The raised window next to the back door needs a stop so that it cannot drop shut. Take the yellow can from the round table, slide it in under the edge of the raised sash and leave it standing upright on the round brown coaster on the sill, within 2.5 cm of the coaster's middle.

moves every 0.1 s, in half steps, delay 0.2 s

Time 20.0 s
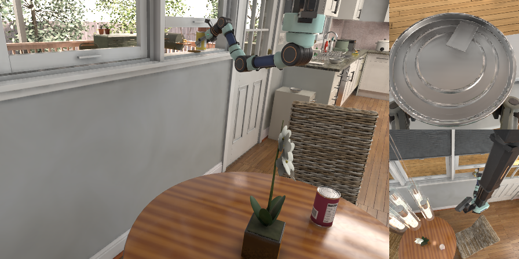C522 R511542756440560554567500574071e579562680

R466500529
R477504518
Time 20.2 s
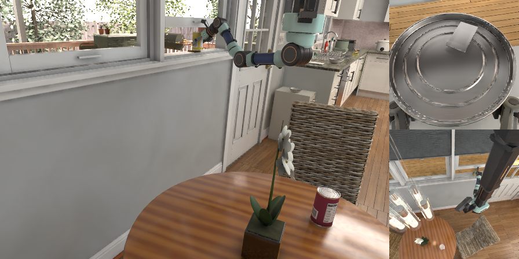C522 R506543761440559554567500574071e577555680

R488508509
R495508503
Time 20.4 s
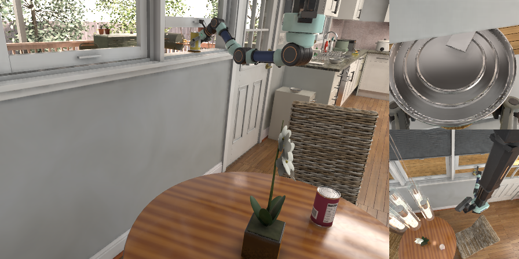C522 R503544764440559554567500574071e576550681

R498506500
hold
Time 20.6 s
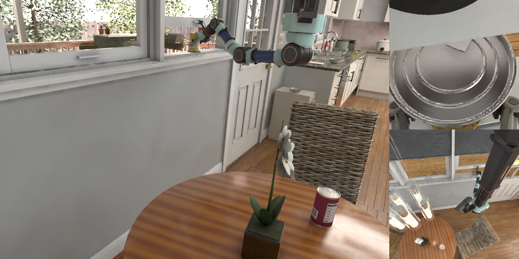C522 R502545765440559554567500574071e576549681

hold
R500498500
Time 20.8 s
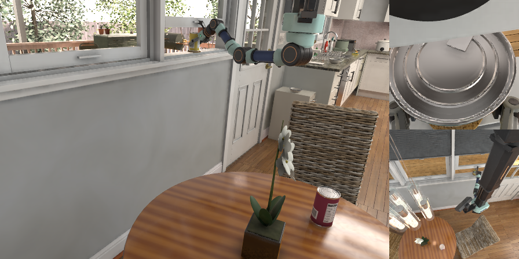C522 R502545765440559555567500574071e576550681

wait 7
R500500500500500500525
hold
hold
